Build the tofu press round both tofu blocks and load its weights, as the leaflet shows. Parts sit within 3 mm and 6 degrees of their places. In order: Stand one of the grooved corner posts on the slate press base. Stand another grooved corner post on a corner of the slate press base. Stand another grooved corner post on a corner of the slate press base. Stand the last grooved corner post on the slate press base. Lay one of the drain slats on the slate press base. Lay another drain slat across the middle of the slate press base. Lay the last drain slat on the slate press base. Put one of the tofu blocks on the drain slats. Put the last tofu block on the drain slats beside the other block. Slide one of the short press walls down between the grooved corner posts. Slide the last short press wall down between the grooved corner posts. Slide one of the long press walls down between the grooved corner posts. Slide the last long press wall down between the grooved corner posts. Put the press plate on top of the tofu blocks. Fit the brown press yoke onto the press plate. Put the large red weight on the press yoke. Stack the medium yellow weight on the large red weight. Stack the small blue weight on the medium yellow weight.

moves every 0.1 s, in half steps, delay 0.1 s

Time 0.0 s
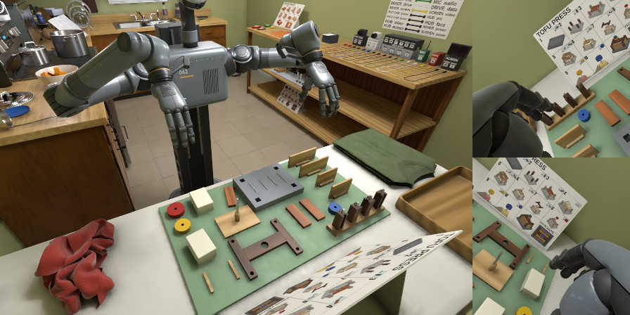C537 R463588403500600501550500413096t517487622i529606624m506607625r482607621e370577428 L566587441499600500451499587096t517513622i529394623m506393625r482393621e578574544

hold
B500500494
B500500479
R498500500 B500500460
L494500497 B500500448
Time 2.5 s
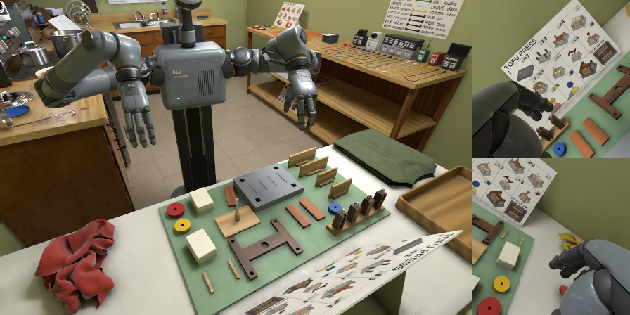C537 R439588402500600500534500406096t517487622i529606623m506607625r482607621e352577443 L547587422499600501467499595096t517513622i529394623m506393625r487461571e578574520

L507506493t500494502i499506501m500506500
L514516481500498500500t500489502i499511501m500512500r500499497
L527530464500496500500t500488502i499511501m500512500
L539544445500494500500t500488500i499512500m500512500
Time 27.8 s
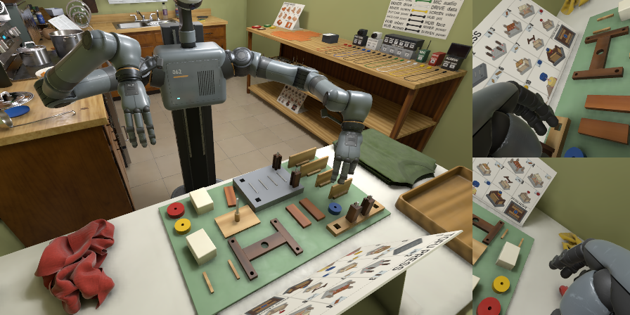C537 R439587402500600500534500406096t517487622i529606623m506607625r482607621e352577443 L585627401499600501518499598050t517486624i527420625m506420625r487460566e574589511

L542502478498464498500
L544506478500464500500
L544506476500462500500
L542508476500462498500
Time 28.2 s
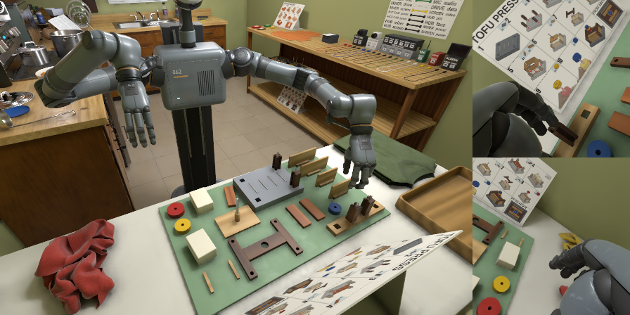C537 R439587402500600500534500406096t517487622i529606623m506607625r482607621e352577443 L595628396499600501490499599050t517486624i527420625m506420625r487460566e573589506

L542512478498462498500
L542516480498464498500
L540520479500466498500
L532526483500472500500
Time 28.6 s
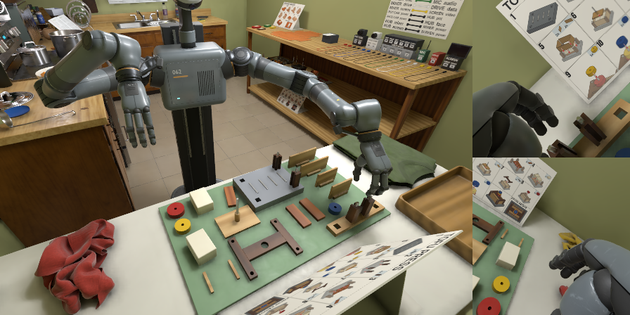C537 R439587402500600500534500406096t517487622i529606623m506607625r482607621e352577443 L604631391499600500462499593050t517486624i527420625m506420625r487460566e569590498

L521528488500482500500
L513522493500490498500
L504510498
hold
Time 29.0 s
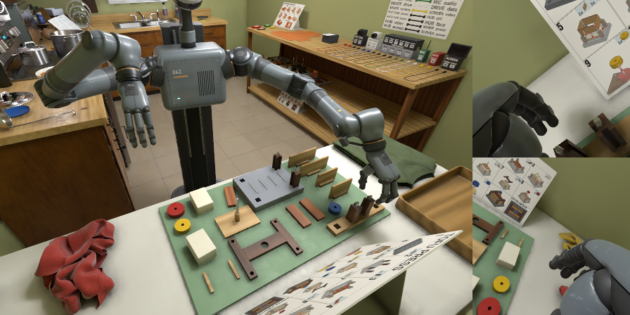C537 R439588402500600500534500406096t517487622i529606623m506607625r482607621e352577443 L608636389499600501451499587050t517486624i527420625m506420625r487460566e567591495

hold
hold
L500512500t500494500i500505500m500506500
L500524500
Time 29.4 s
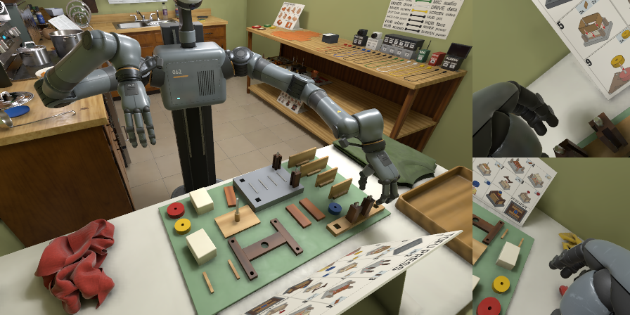C537 R439588402500600500534500406096t517487622i529606623m506607625r482607621e352577443 L608636389499600500451499587050t517486624i527420625m506420625r487460566e567592495

L500532500i499505500m500506500
L500532500t500496500i499506500m500506500
L500526500t500496500i499506500m500506500
L498518500i499506500m500506500
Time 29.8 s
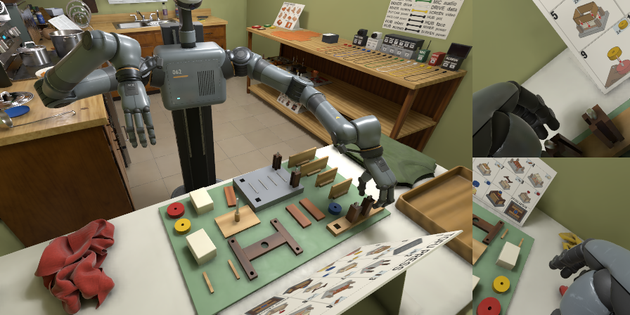C537 R439588402500600500534500406096t517487622i529606623m506607625r482607621e352577443 L608643389499600501451499587036t517480624i526428625m506428625r487460566e566595495

L498512500t499496500i499506500m500506500
L500506500t499496500i499506500m500506500
Lt500496500i499506500m500506500
L500500502t500495500i499507500m500506500
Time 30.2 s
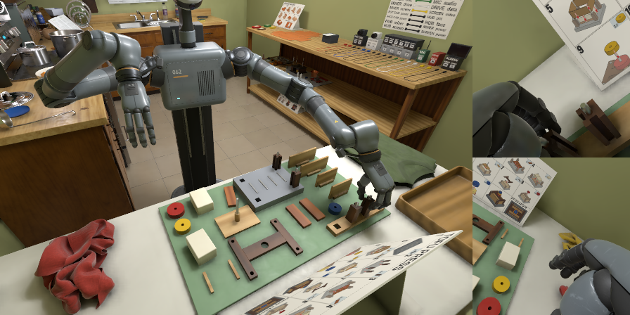C537 R439588402500600500534500406096t517487622i529606623m506607625r482607621e352577443 L608645389499600501451499587024t517475624i525435625m506435625r487460566e565595495

Lt500495500i499507500m500506500
Lt501495499i500504499m500503499
L500502500t502484496i499507497m500506496r500500498
Lt503475491i499511495m500510494r500500497
